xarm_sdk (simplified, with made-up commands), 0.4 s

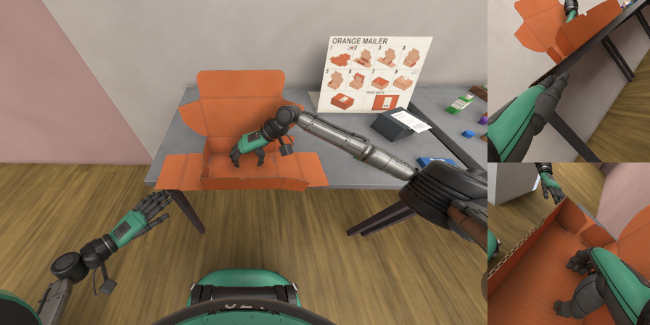R 499 -16 797, 1 0 -100, 0 100 0, 62, tips 15 9 124, 21 85 125, 4 88 125, -12 89 121, -27 89 109. L 335 289 684, 45 -33 -83, -67 50 -56, 29, tips 56 -104 74, 27 -143 96, 4 -153 102, -18 -145 97, -40 -123 85. Base. Head 0 43. Camera 148 0 1255, 61 0 -79, 0 -100 0
right.set_servo_cartesian([499.5, -15.8, 797.0, -180.0, 0.8, -179.8])
right.set_gripper_position(553)
right.move_thumb(14.6, 9.2, 124.4)
right.move_index(20.9, 85.2, 125.0)
right.move_middle(4.1, 88.1, 124.8)
right.move_ring(-12.5, 88.6, 121.4)
right.move_little(-27.4, 89.0, 109.3)
left.set_servo_cartesian([334.5, 288.7, 683.8, -146.3, 0.2, -126.5])
left.set_gripper_position(260)
left.move_thumb(55.9, -103.9, 74.2)
left.move_index(26.7, -143.4, 96.2)
left.move_middle(4.3, -153.2, 101.7)
left.move_ring(-17.9, -144.8, 97.4)
left.move_little(-39.5, -123.3, 84.8)
base.move(0.0, 0.0, 0.0)
head.move(0.1, 43.0)

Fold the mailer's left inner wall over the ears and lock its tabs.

right.set_servo_cartesian([498.6, -19.2, 782.7, -179.8, 0.3, -179.8])
right.set_gripper_position(583)
right.move_thumb(14.7, 6.6, 124.6)
right.move_index(21.1, 87.3, 125.2)
right.move_middle(3.8, 87.3, 125.2)
right.move_ring(-12.5, 88.4, 121.4)
right.move_little(-27.1, 91.3, 108.3)
left.set_servo_cartesian([363.8, 302.9, 723.5, -148.3, 0.4, -131.4])
left.set_gripper_position(257)
left.move_thumb(56.0, -104.3, 74.4)
left.move_index(26.6, -144.1, 96.4)
left.move_middle(4.7, -153.2, 102.3)
left.move_ring(-18.5, -145.5, 97.2)
left.move_little(-39.6, -123.2, 84.9)
